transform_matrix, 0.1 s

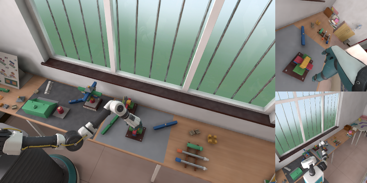R 450 -700 169, -1 -2 -100, 1 -100 2, 62, tips 15 -5 124, 15 99 126, 6 44 74, -10 40 66, -21 39 59. Base. Camera -99 -854 1228, 62 17 -77, 31 -95 4
matrix: 1.000 0.013 -0.011 0.450 0.013 -1.000 -0.023 -0.700 -0.011 0.022 -1.000 0.169; gripper: 0.062; thumb: 0.015 -0.005 0.124; index: 0.015 0.099 0.126; middle: 0.006 0.044 0.074; ring: -0.010 0.040 0.066; little: -0.021 0.039 0.059
base: 0.000 0.000 0.000

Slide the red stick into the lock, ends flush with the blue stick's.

matrix: 1.000 0.013 -0.012 0.451 0.013 -1.000 -0.021 -0.700 -0.012 0.021 -1.000 0.179; ring: -0.010 0.040 0.065; little: -0.022 0.039 0.059
